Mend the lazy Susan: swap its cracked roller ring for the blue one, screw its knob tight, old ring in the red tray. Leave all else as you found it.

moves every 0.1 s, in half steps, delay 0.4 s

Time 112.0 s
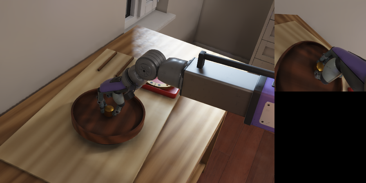C539 R494662422500600498423501563020t515530622i524566623m506565622r492528568l483530559e540610397

R501498502500622497500
R501498502500622497500t503519493m500492497r500500498
R501496502502596496500t501510497i499495499m500496499r500500499
R501496502502556496500t500501500i500501500m500501500r500500501
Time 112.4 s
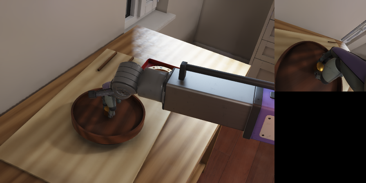C539 R494662422499600499494501600020t515530622i524566623m506565622r492528565l483531557e524610386

Rt501500500r500500501
R503496500499498498500t501500500i500501500m500501500
R501498502499464498500t501500500i500501500m500501500r500500499
R501498502500422500500t500500499i500502500m500502500
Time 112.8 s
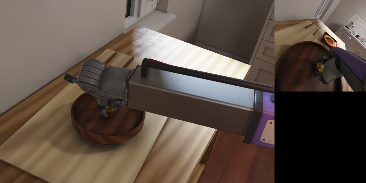C539 R494662422499600500555500583022t514528622i524566623m506566622r492528565l483531557e506610389

R503498500500390500500t500495499i500505500m500505500r500500501l500500501
R504498499501380502500t500494499m500506500r499501505l500499505
R503498500500378503500t500495500m500504500r499501506l499500509
R503496500500380503500t500499500l499500506
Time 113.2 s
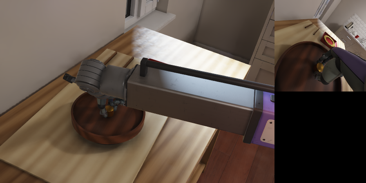C539 R494662423500600499535500594026t515527622i524568623m506567623r492528566l483531557e511610387

R503496500500380503500r500501503l500501504
R503496500500382503500m501500500r500501503l500501502
R502496503500382503500r500501503l500501502
R502496503500382503500r500501503l500501502
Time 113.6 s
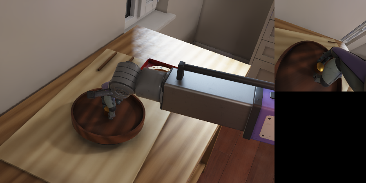C539 R494662422501600499455501589036t515521622i524572623m506573623r491529572l482530564e532610390

R501496502498378504500r500501503l500501505
R501496502497378502500
R500496503497380502500
R500496503497378502500
